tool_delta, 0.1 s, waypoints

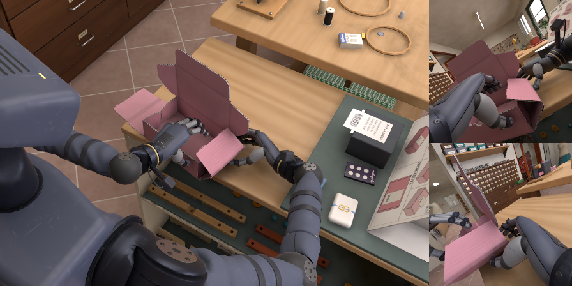R 73 958 737, -91 41 9, 1 -20 98, 62, tips 15 9 125, 21 87 125, 4 85 125, -13 85 121, -27 87 109. L -25 916 709, 47 80 38, -46 59 -66, 73, tips 14 -1 124, 21 -89 126, 4 -90 125, -13 -90 121, -28 -92 108. Base. Camera 1800, 2 78 62, 100 -3 0

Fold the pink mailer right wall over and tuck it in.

R501500504493498504497t500501500i500493501m500499500r500500500 L500500500501500500485t501493501i500500500m500500500r500500500l500500500 B499500500
